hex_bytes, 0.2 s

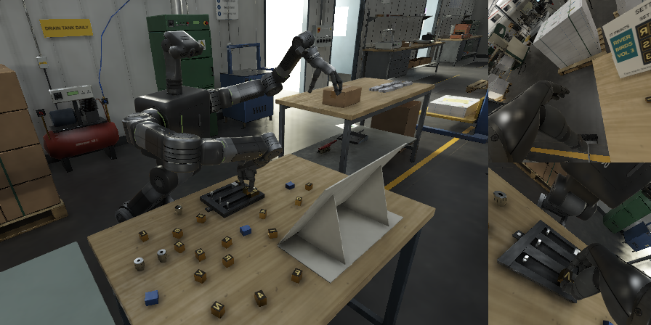R -10 549 951, 0 100 0, -64 -1 77, 10, tips 15 30 124, 15 66 125, 7 45 63, -10 43 56, -22 42 51. L 328 256 1233, 0 100 0, -88 0 47, 96, tips 15 12 123, 21 -106 124, 4 -106 125, -13 -107 122, -28 -104 102. Base. Camera 612, -2 42 91, 100 4 0

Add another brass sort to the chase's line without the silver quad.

8017FB80E7FF8027E3FFF800800800800800800800800800800800800800800800800800800800800800000800800800800800800800800800800800800800800800800800800
